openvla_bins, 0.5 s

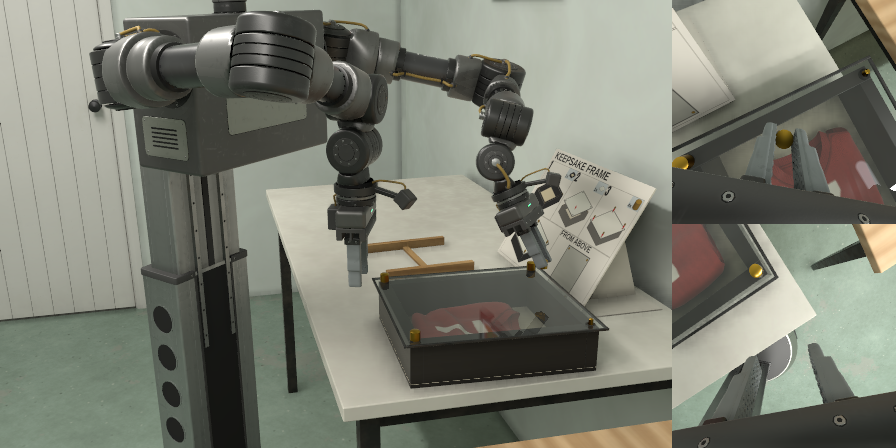R 37 80 1187, 4 95 30, -20 30 -93, 49. L 395 68 1386, 44 90 2, -52 27 -81, 17. Base. Camera 639, -4 -95 -29

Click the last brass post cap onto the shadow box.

128 128 128 128 128 128 114 134 149 75 129 147 133 27 128 128 128
